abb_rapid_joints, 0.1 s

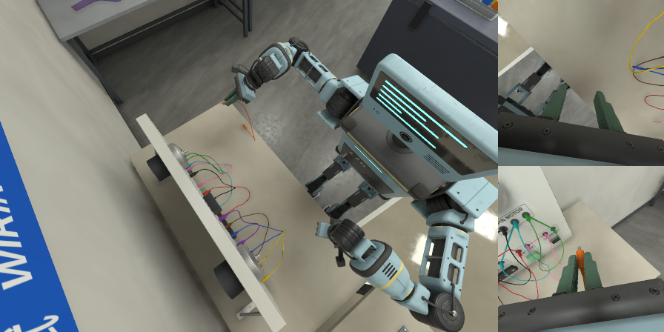R joints 136 102 -85 128 67 -84 48, 410 -541 366, 67 -32 -67, -42 -91 0, 11. L joints 113 32 -78 112 103 -97 122, 405 91 249, -12 -10 -99, 65 -76 0, 44. Torso joints 445. Base. Camera 685 -2 1133, -21 -31 -93, -81 59 -1
T_ROB_R: MoveAbsJ [135.5,101.5,-84.6,127.8,67.0,-83.8,47.7], vmax, fine, tool0;
T_ROB_R: g_MoveTo 11.3;
T_ROB_L: MoveAbsJ [113.3,32.0,-78.3,111.7,103.2,-96.5,122.2], vmax, fine, tool0;
T_ROB_L: g_MoveTo 44.2;
Set_torso [444.9];
Set_base [0.0,0.0,0.0];

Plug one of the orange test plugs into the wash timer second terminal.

T_ROB_R: MoveAbsJ [138.0,101.7,-79.0,124.3,76.8,-84.7,35.7], vmax, fine, tool0;
T_ROB_R: g_MoveTo 0.0;
T_ROB_L: MoveAbsJ [110.1,27.9,-77.8,107.8,103.9,-91.9,128.1], vmax, fine, tool0;
Set_base [0.0,-0.1,0.0];
